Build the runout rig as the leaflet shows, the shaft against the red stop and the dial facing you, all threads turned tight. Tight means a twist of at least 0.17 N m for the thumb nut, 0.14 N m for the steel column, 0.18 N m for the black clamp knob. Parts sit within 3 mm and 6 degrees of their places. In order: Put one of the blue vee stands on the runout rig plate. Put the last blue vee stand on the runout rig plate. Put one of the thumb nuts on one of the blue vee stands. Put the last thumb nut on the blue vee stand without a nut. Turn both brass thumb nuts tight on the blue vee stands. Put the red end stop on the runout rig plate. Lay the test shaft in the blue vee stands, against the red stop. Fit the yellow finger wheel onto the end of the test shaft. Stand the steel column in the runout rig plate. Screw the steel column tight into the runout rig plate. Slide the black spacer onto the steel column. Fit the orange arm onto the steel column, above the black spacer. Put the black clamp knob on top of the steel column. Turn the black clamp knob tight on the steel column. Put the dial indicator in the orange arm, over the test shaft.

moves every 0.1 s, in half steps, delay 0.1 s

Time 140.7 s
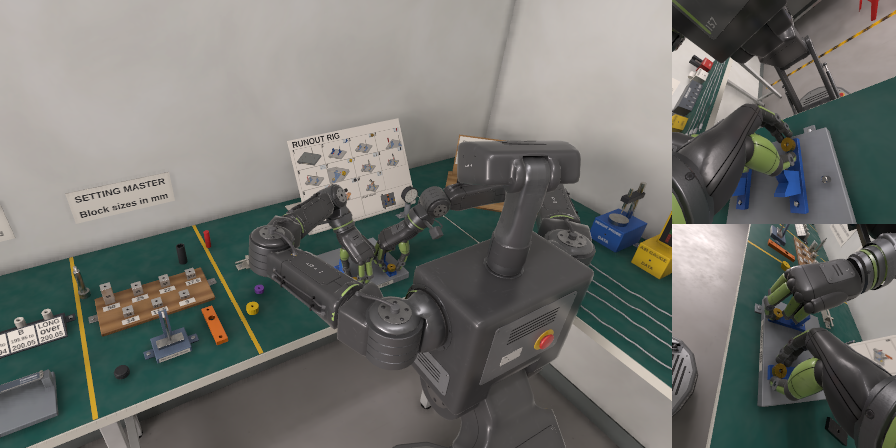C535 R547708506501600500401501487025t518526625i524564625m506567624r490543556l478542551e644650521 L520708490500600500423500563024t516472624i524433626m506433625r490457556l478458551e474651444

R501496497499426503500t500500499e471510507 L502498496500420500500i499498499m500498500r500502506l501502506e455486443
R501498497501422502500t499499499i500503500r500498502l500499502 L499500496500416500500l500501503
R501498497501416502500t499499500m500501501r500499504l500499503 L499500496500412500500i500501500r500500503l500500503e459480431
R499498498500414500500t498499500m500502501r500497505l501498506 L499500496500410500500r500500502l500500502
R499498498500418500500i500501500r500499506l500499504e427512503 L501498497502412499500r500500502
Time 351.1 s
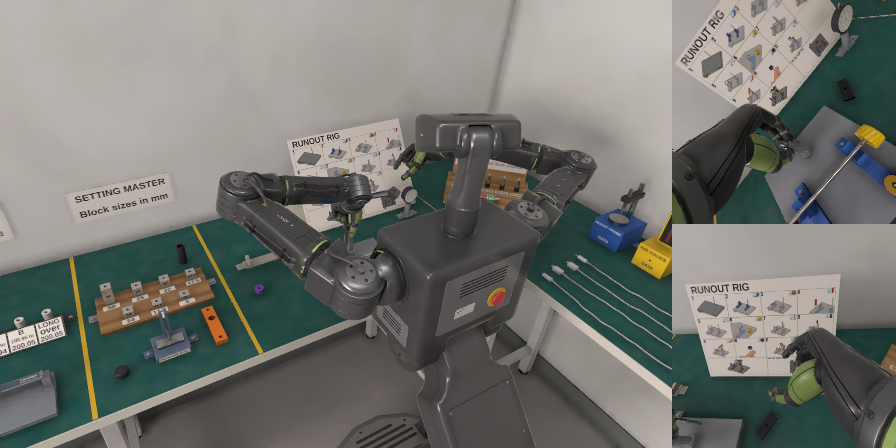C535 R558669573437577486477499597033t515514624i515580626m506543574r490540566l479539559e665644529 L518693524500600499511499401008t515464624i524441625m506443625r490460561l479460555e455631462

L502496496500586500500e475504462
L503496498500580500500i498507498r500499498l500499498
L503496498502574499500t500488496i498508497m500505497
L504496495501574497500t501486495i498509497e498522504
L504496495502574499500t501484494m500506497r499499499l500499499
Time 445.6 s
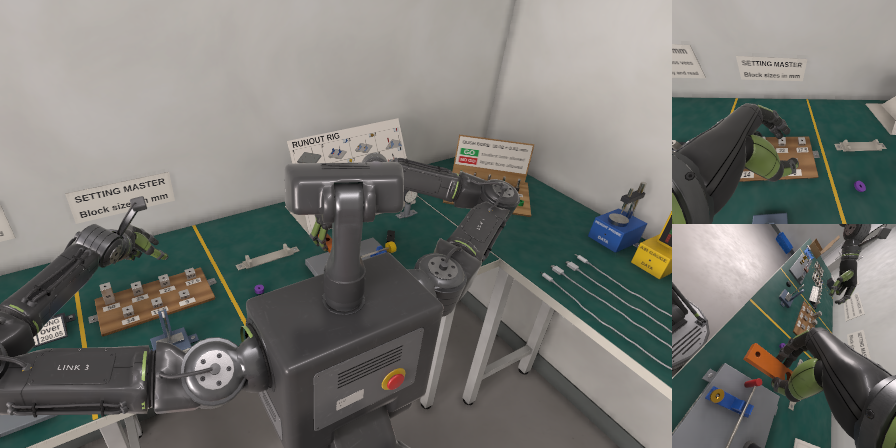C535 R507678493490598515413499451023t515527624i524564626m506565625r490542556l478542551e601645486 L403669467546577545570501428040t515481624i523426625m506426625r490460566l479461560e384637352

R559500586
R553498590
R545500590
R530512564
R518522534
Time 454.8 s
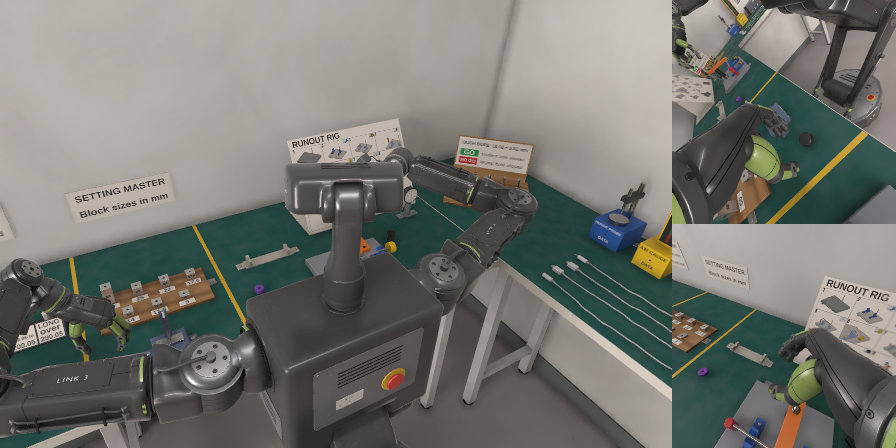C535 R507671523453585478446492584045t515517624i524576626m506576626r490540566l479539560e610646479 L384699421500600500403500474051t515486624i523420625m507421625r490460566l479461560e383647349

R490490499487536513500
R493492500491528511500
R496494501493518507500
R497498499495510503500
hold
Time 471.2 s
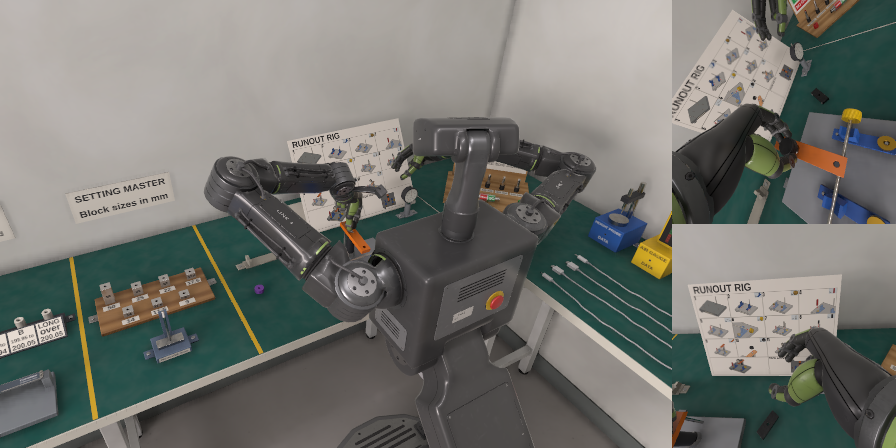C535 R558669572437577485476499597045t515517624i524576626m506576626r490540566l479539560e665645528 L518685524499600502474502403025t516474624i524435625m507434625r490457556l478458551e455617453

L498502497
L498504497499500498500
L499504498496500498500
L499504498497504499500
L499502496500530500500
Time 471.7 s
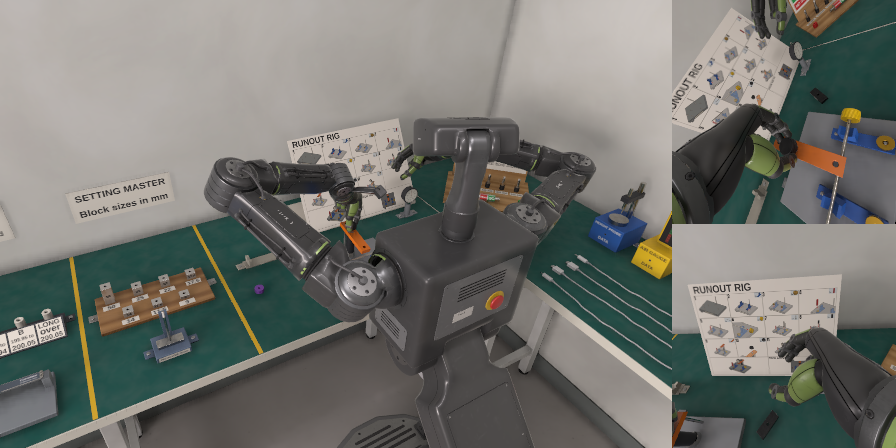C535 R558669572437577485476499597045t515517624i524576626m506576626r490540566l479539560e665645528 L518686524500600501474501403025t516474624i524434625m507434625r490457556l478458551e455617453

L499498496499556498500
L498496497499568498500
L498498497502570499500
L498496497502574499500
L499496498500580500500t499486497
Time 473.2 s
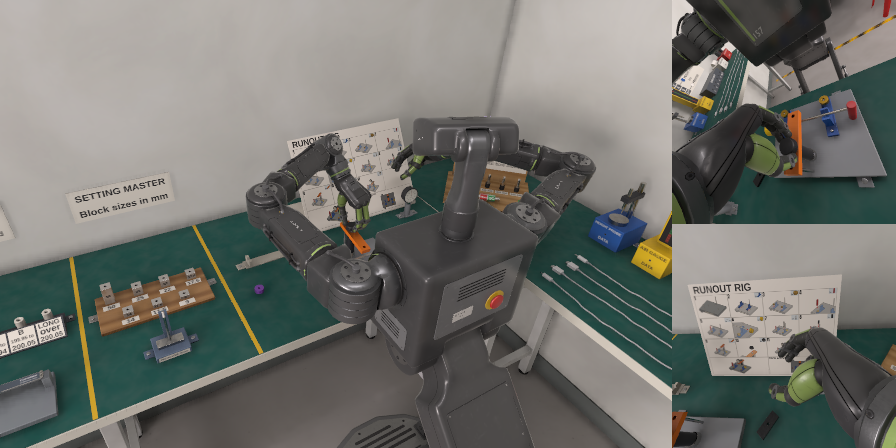C535 R558669572437577485476499597045t515517624i524576626m506576626r490540566l479539560e665646528 L518687524501600499429501571025t516474625i524434625m507434625r490457556l478458551e470645479

L499496498501516502500
hold
hold
L498498497500492500500t498490497i499504499m499506497
L499498496500482500500t500497500i500501500m500502500
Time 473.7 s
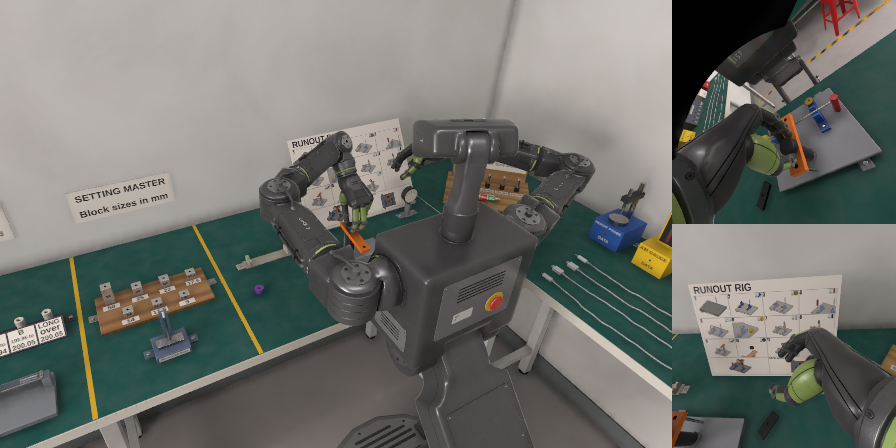C535 R558669572437577485476499597045t515517624i524576626m506576626r490540566l479539560e664646528 L518687524500600500445500584025t516473625i524434625m507434625r490457556l478458551e475644482

L499498496500454500500t500501500i500499500m500499500
L499498496500424500500t501503500i500496500m501497500e442496457
L498498497502410499500t501505500i500494500m500495500
L498498497503408501500t500506499i500492500m500493500r500501502l500501501
L499500496500408500500t499504499i500496500m499496500r500502506l501502505e441490436
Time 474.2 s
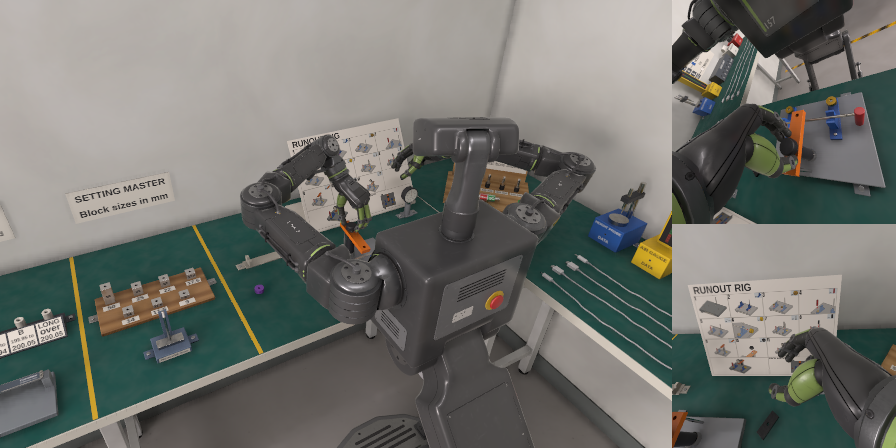C535 R558669572437577485476499597045t515517624i524576626m506576626r490540566l479539560e665645528 L518687524500600500411500546032t516477625i524431625m507431625r490457556l478458551e463644474

L501498497500408500500t499501499r500502505l500502504
L501498497500408500500r500503505l501501506
L499498496502410499500t500499500r500502503e467460443
L499498496502414499500r500501503l501500504
L499498496502420499500l500500502e500424464
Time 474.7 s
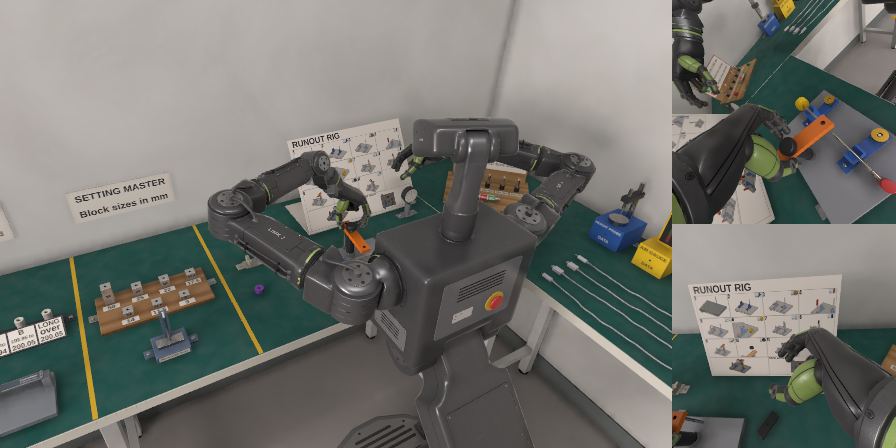C535 R558669572437577485476499597045t515517624i524576626m506576626r490540566l479539560e665645528 L518687524499600500408499461039t515480624i524426625m506426625r490461563l479461557e450637458

L501500497500426500500r500500502
L501498497500430500500r500499501
L501498497499430498500r500499501
L498498497499428498500r500499501e520470508
L499498498500426500500e517494522
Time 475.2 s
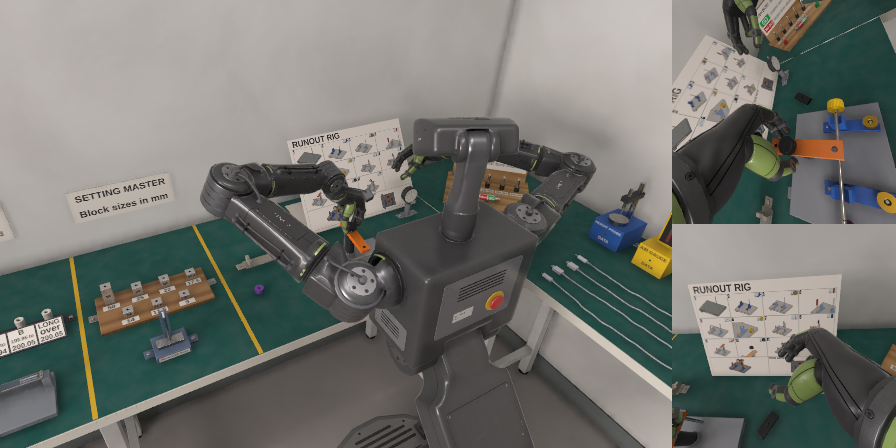C535 R558669572437577485476499597045t515517624i524576626m506576626r490540566l479539560e665645528 L518687524500600500455500411039t515480624i524426625m506426625r490460565l478460559e454618452

L499498498501422502500
L500498500501416502500
L500496500502410499500
L499496498500408500500e570470554
L499498498500424500500
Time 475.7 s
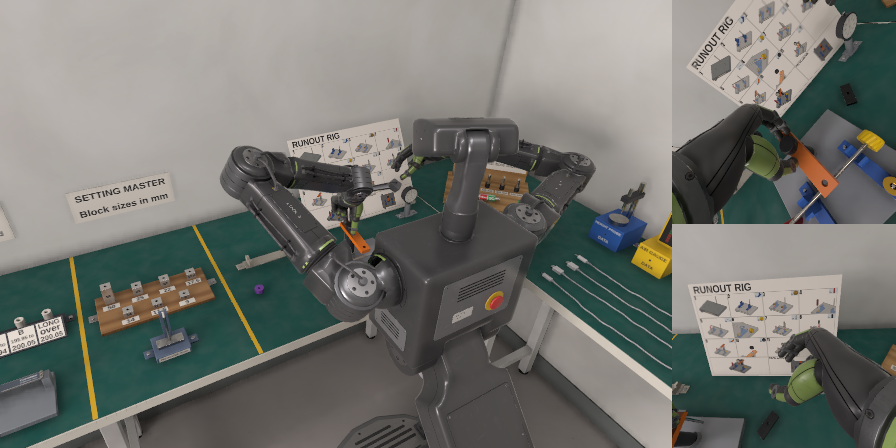C535 R558669572437577485476499597045t515517624i524576626m506576626r490540566l479539560e665645528 L518687524500600500530500404039t515480624i524426625m506426625r490460566l478460559e464614461

L501498497501462502500
L499500496500490500500
hold
L498498497
Lt500496500i500509500m500505500
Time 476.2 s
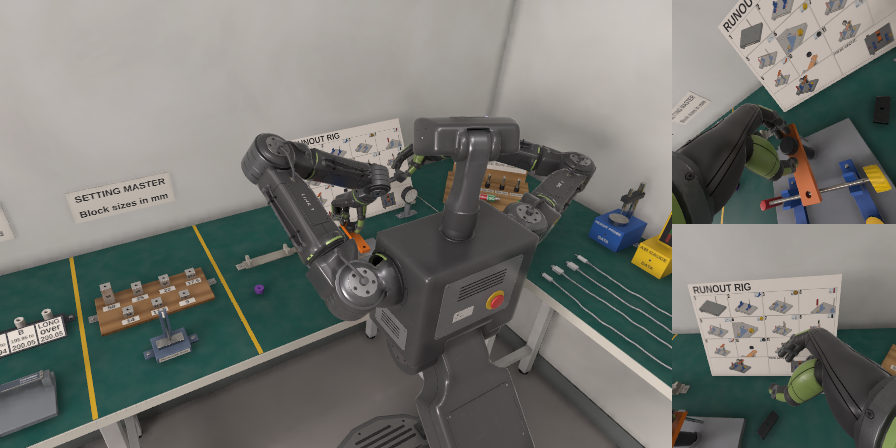C535 R558669572437577485476499597045t515517624i524576626m506576626r490540566l479539560e664645528 L518687524500600501560500420039t515480624i524426625m506426625r490460566l478460559e472611467

hold
Lt500496500i500504500m500505500
Lt500497500i500499500m500505500
Lt500497500m500504500
Lt500496500
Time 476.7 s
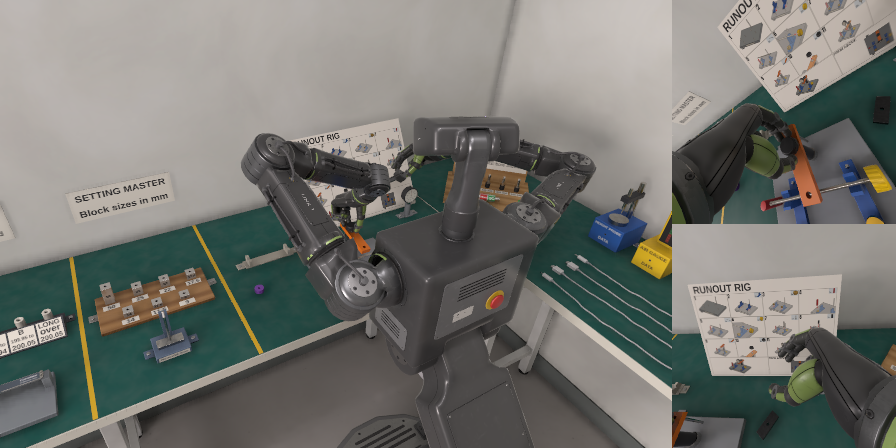C535 R558669572437577485476499597045t515517624i524576626m506576626r490540566l479539560e665645528 L518687524500600500560500420029t515476624i524432625m506432625r490460566l478460559e472611467

Lt500501500i500501500m500501500
Lt500496499i499503499m500503498
Lt500492498i499505499m500505498r500500497l501500498
Lt500489498i499506499m500506498
L501498497500516500500r500500497l501500497
L501498497500554500500r500500497
L499498496500582500500m500506498r500500497l500500498e436522451
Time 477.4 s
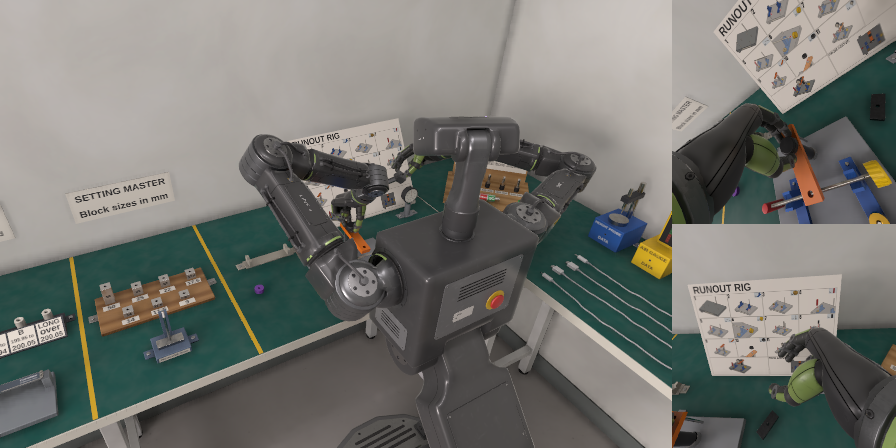C535 R558669572437577485476499597045t515517624i524576626m506576626r490540566l479539560e665645528 L518687524500600500551500414025t515473624i524432625m506434625r490460563l479460557e471611466

L499498496499592498500r500500497l500500498
L502498496499590498500t501490498i499506499r500500497l500499498e445530453
L502498496502582499500t501489497i499507498m500507497l500499498e460522462
L501498494502576499500t501487496i499508498m500508497r500499497l500499498
L501498494499570498500t501486496m500509497l500499498e476528485
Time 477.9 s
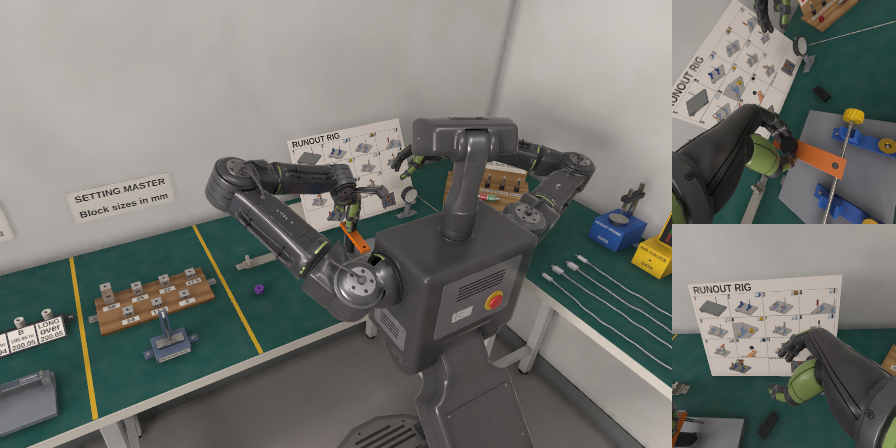C535 R558669572437577485476499597045t515517624i524576626m506576626r490540566l479539560e665645528 L518687524499600500473500404025t515473624i524432625m506434625r490460559l479459553e456618454

L502498496499568498500l500499498e482530495
L502498496501568497500r499499499
L501498494499570498500
L501498494500576500500
L502498496500584500500r500498499e508560541
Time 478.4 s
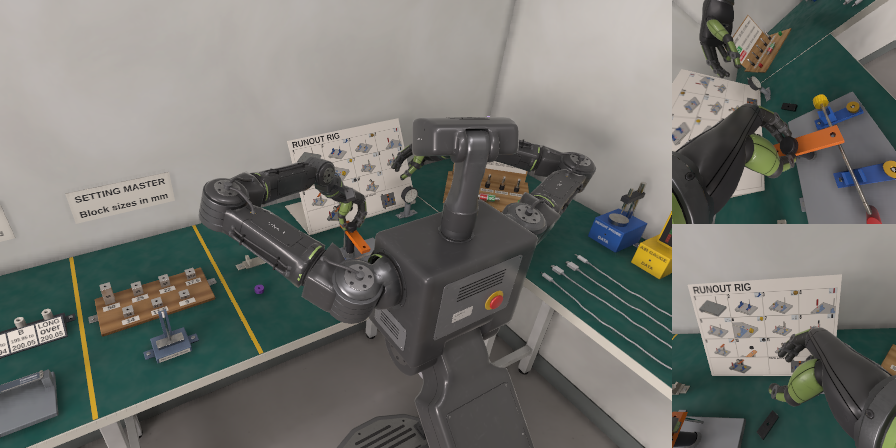C535 R558669572437577485476499597045t515517624i524576626m506576626r490540566l479539560e665645528 L518687524500600500424500435024t515473624i524433625m506434626r490459557l478458551e450629453

L501498494499588498500
L501498494499592498500
L501498494500594500500e548524564
L501496494500594500500
L501496494499594503500
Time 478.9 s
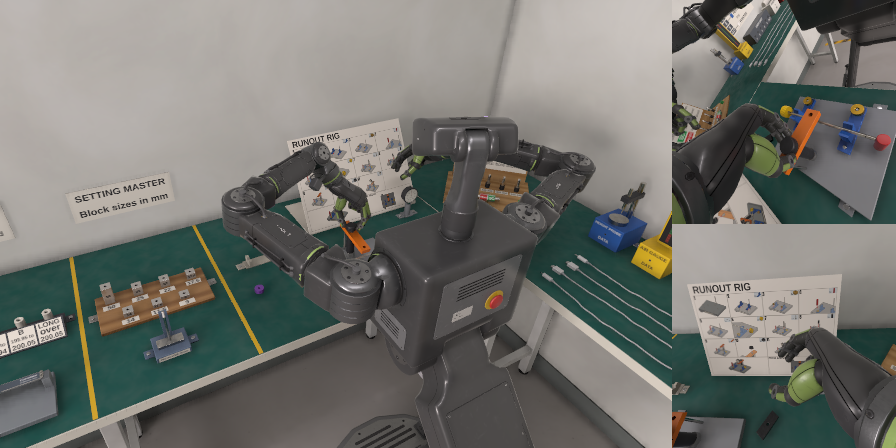C535 R558669572437577485476499597045t515517624i524576626m506576626r490540566l479539560e665645528 L518687524501600500402501522024t515473624i524433625m506435625r490457556l478458551e457642467

L499498496499594503500e572506565
L499496496500592500500
L499496496500564500500
L497496495499526503500
L497496495
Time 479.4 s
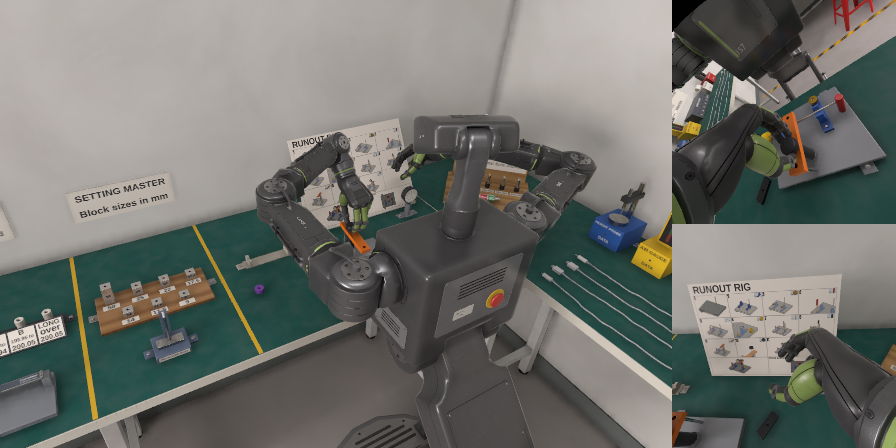C535 R558669572437577485476499597045t515517624i524576626m506576626r490540566l479539560e665645528 L519687524501600500441501581024t516474624i524433625m506435625r490457556l478458551e473644481

hold
Lt501487497i499506499m499506498
L497496495501496502500t500494499i500503499m500503499
L497498495501490502500t500501500i500499500m500499500
L495498496501464502500t500502500i500497500m501497500e476494482
L496498498501430502500t501504500i500495500m500495500
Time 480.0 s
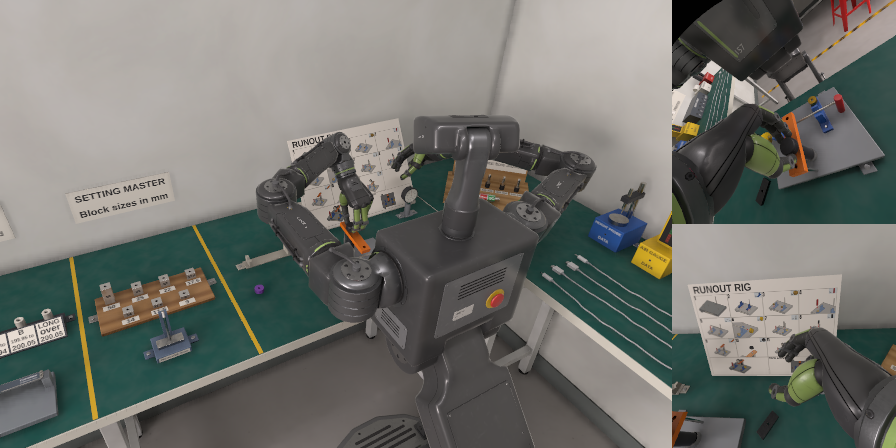C535 R558669572437577485476499597045t515517624i524576626m506576626r490540566l479539560e665645528 L519687524500600500440500580026t515475624i524433625m506435626r490457556l478458551e473644481

L498498497500412500500t501505500i500493500m500492500r500501502l500501501e438498450
L498498497500408500500i500496500m500493499r500502506l500501503
L498498497500406500500t500502500m500496500r500501504l501503504e439488437
L501498497502406499500r500503504l501501505
L501498497503408501500m500501500r500502504e456468438
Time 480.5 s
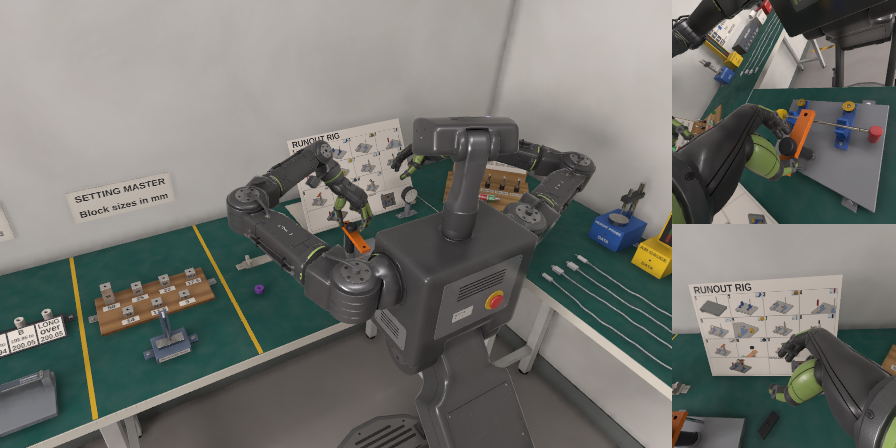C535 R558669572437577485476499597045t515517624i524576626m506576626r490540566l479539560e665645528 L518687524500600499401500515039t515480624i524426625m506426625r490459560l478460554e457642468

L499498496500410500500l500500503
L499498496502414499500l500501502e481444450
L501498497502420499500r500500502l500500502e501420461
L499498498500424500500
L499498498500430500500r500499501
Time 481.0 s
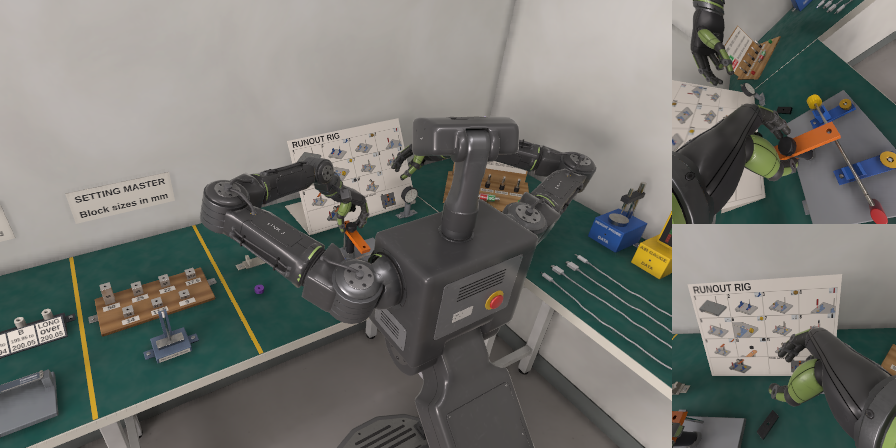C535 R558669572437577485476499597045t515517624i524576626m506576626r490540566l479539560e665645528 L518687524500600500422500437039t515480624i524427625m506427625r490461564l478461558e451628454

L499498496500436500500r500499501e536424493
L499498496500436500500e535444503
L501498497500432500500e520484516
L499498498502430499500e509514528
L497498499502422499500
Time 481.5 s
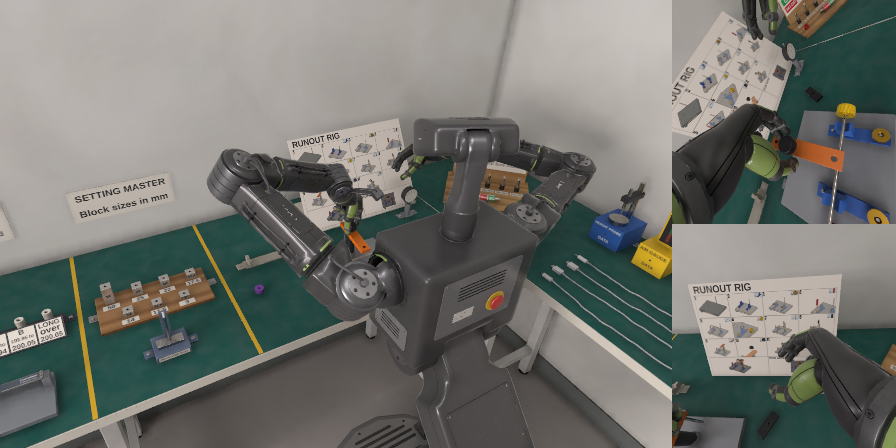C535 R558669572437577485476499597045t515517624i524576626m506576626r490540566l479539560e665645528 L518687524499600500468500405039t515480624i524427625m506427625r490460566l478461559e458613453

L499498498500414500500
L502498499500410500500
L502498499500410500500
L499498498501438502500
L498498497
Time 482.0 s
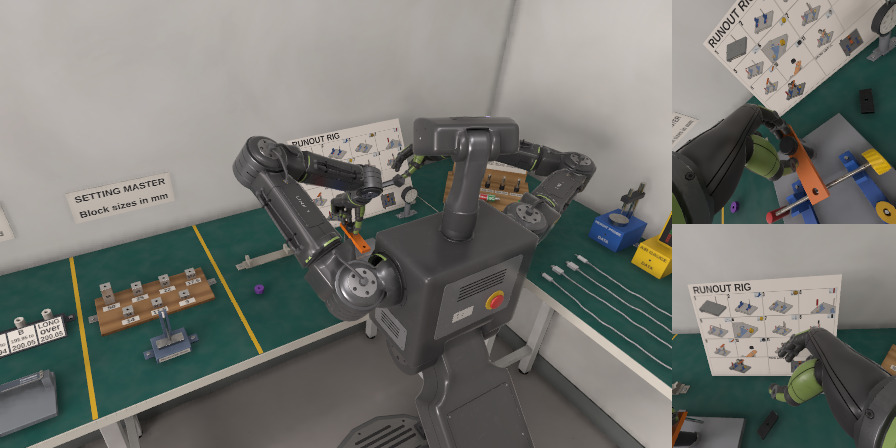C535 R558669572437577485476499597045t515517624i524576626m506576626r490540566l479539560e665645528 L518687524500600500552500414039t515480624i524427625m506427625r490460566l478461559e470610465

hold
hold
Lt500496500i500504500m500503500
Lt500495500i500505500m500505500
Li500505500
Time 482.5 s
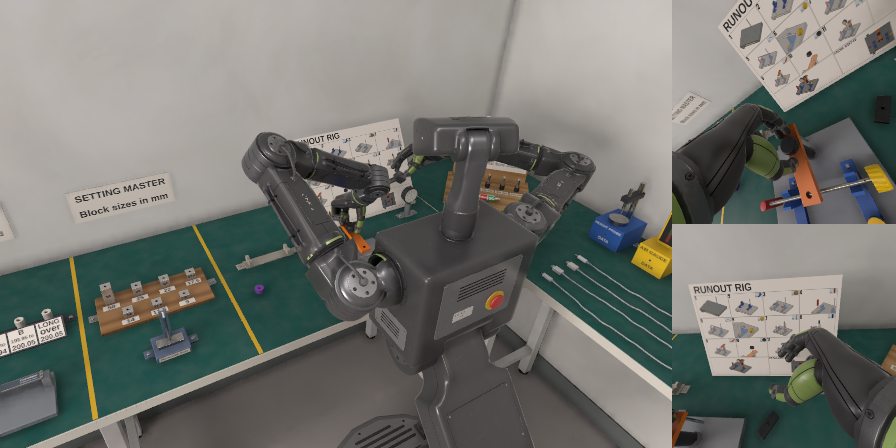C535 R558669572438577485476499597045t515517624i524576626m506576626r490540566l479539560e664645528 L518687524500600501560501420039t515480624i524427625m506427625r490460566l478461559e472610467

Lt500496500i500505500m500505500
Lt500496500i500505500m500505500
Li500501500
Lt500496499i499502499m500501499
Lt500491498i499505499m500502499r500500498l501500498
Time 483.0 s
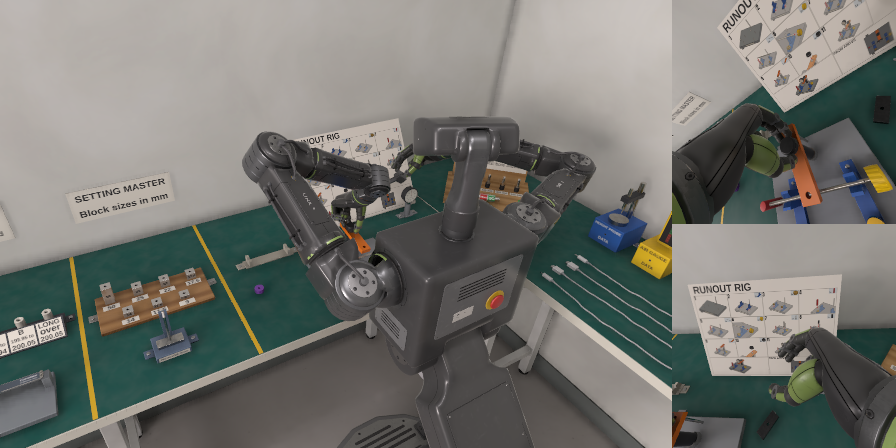C535 R558669572437577485476499597045t515517624i524576626m506576626r490540566l479539560e665645528 L518687524500600501560501420027t516474625i524432626m506434625r490460566l478460559e472610467

L501498497500502500500t500489497i499506498m500503498r500500497
L501498497499530498500t500489497i499507498m500505498l501500497e479502483
L499498498499568498500i499508498r500500497
L499498496500588500500t501490498i499507499r500500497l500500498
L499498496502592499500l500500498e437530448
L502496496501586497500t501488497i499508498m500506498r500500497l500500498
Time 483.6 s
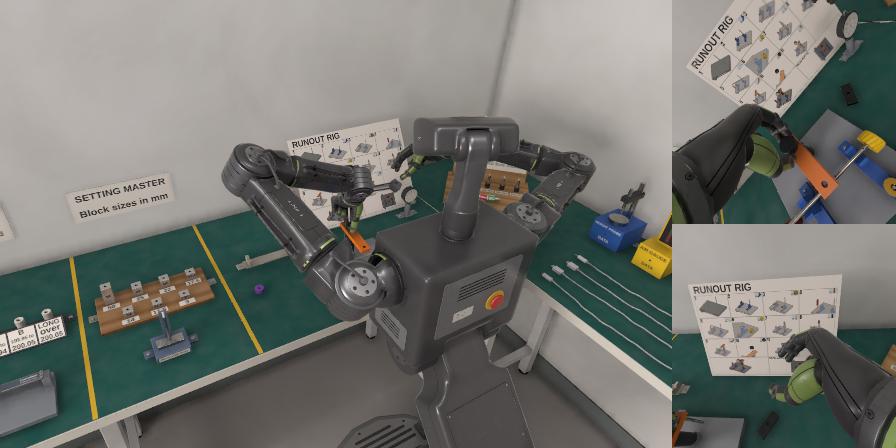C535 R558669572437577485476499597045t515517624i524576626m506576626r490540566l479539560e665645528 L518688524500600500513500401025t515473624i524432626m506434625r490460561l479460556e463613460

L502496496499576498500t501487497i499509498l500499498e466518467
L502498496500570500500t501486496i499510497m499507498r500499497l500499498
L502496496502568499500l500499498
L501496494501566497500l500499498e481538496
L501496494499566498500r499499498
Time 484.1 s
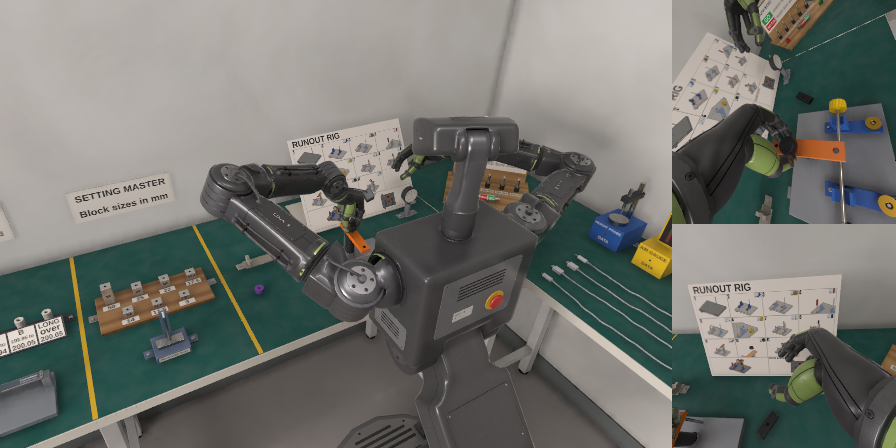C535 R558669572437577485476499597045t515517624i524576626m506576626r490540566l479539560e665645528 L518688524500600500446500416024t515473624i524433625m505434625r490459558l478459552e453620452

L502496496500572500500
L502496496500576500500
L502496496500584500500t502485496r500498499e509560542
L502496496500590500500
L502496496500592500500t502487497i499508498m501506498e537536559
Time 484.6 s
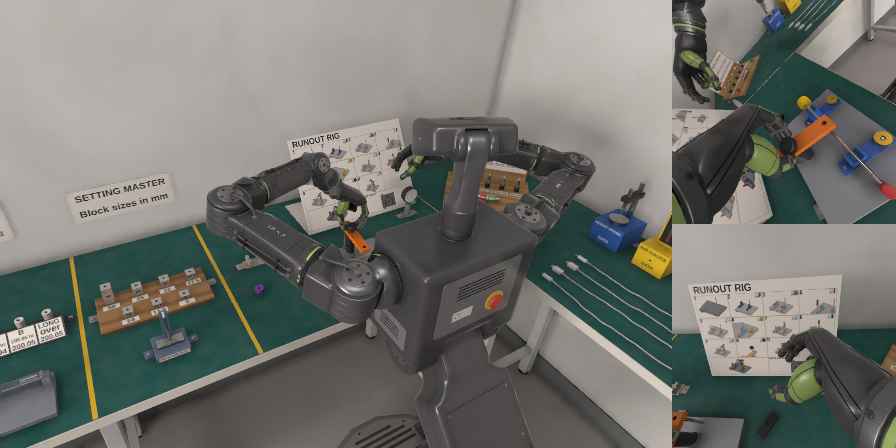C535 R558669572437577485476499597045t515517624i524576626m506576626r490540566l479539560e665645528 L518688524500600500404500473024t515473624i524434625m505434625r490458556l478459551e451636458

L501496494500594500500t502486496
L499496496500594500500t502485496i499508498
L499496496500594500500t502484496m500506498e565510565
L499494496500594500500
L499496496500588500500e570494552
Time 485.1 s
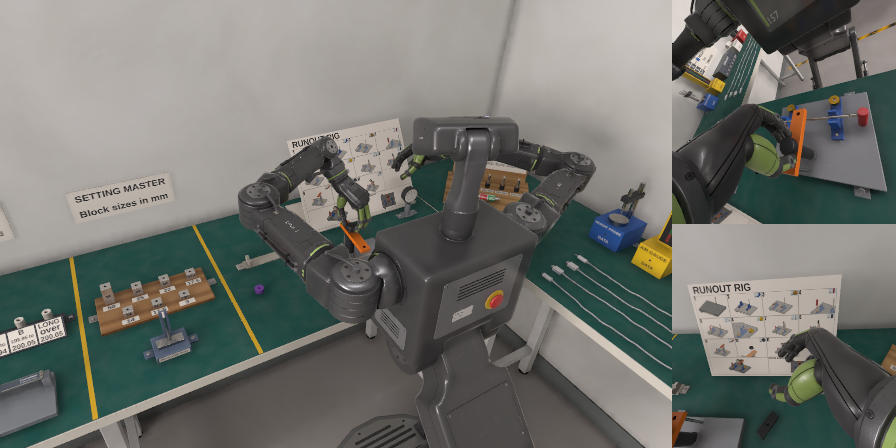C535 R558669572437577485476499597045t515517624i524576626m506576626r490540566l479539560e665645528 L519688524501600500413501550024t515474624i524434625m506435625r490457556l478459551e464644475

L499494496499558503500
L499494496
hold
L498494497501500502500
hold
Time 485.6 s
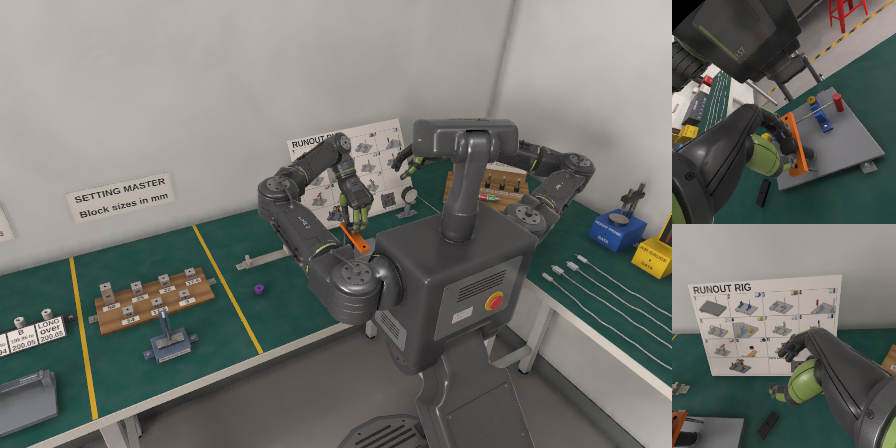C535 R558669572437577485476499597045t515517624i524576626m506576626r490540566l479539560e665646528 L519688524501600499442501582024t516474624i524434625m506435625r490457556l478459551e474643482

Lt501487496i499507498m500504498
R501498497 L499496496501494502500t500495499i499503499m500502499
L497496495501484502500t500501500i500499500m500499500
L497496495500458500500t500503500i500497500m500497500
L498496497500428500500t501505500i500495500m500495500
L498498497500412500500t501506500i500494500m500493500r500501502l500501503e437496448
